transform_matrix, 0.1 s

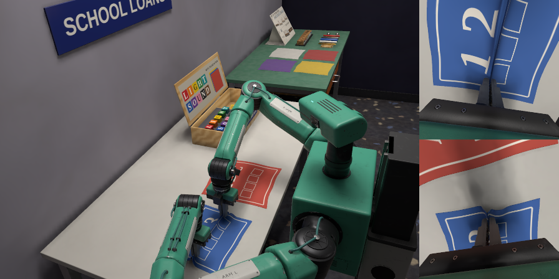R 436 0 24, 0 1 -100, -100 7 0, 3. L 453 207 22, 0 1 -100, -100 7 0, 3. Base. Camera 8 901 961, 39 -76 -52, -91 -42 -7
right matrix: -0.074 -0.997 -0.003 0.436 -0.997 0.074 0.006 0.000 -0.005 0.004 -1.000 0.024; gripper: 0.003
left matrix: -0.071 -0.997 0.000 0.453 -0.997 0.071 0.006 0.207 -0.006 0.000 -1.000 0.022; gripper: 0.003
base: 0.000 0.000 0.000

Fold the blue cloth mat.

right matrix: -0.058 -0.998 -0.004 0.437 -0.998 0.058 0.000 -0.001 0.000 0.004 -1.000 0.053
left matrix: -0.055 -0.998 0.000 0.450 -0.998 0.055 0.005 0.207 -0.005 0.000 -1.000 0.051
